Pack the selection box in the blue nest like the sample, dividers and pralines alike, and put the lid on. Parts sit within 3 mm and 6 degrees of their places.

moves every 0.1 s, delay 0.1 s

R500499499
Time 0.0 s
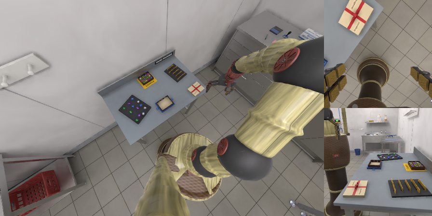C568 R604680356500600501597500476132e571540286

R500498499 B502499500
B505496500
B511493500
B517489500
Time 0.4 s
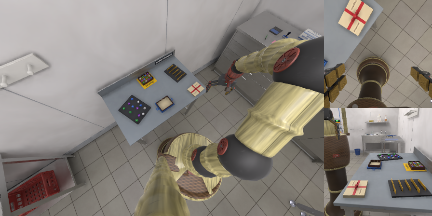C568 R604680357501600501597500476132e571540287

B522486500
B526483500
B530480500
B534478501
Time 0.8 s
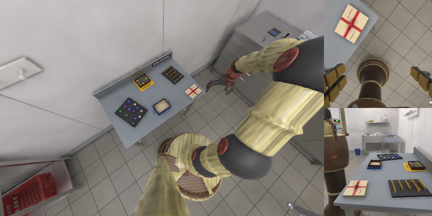C568 R604680357500600500597500476132e570540286

B537476501
B538475500
B538475500
B539475500
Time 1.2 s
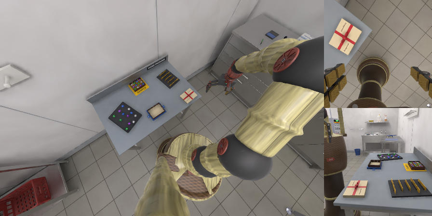C568 R604680357500600500597500476132e569540285

B538475500
B536476500
B533479500
B530481500
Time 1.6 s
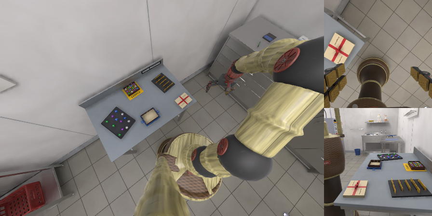C568 R603680356500600500597500476132e568540284

B526483500
B521486501
B516490501
B511493500
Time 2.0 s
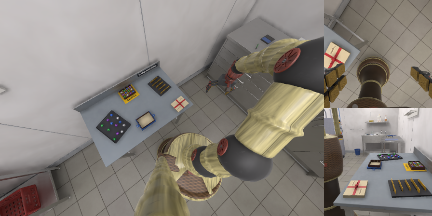C568 R603680356500600500597500476132e569539284

hold
hold
hold
hold
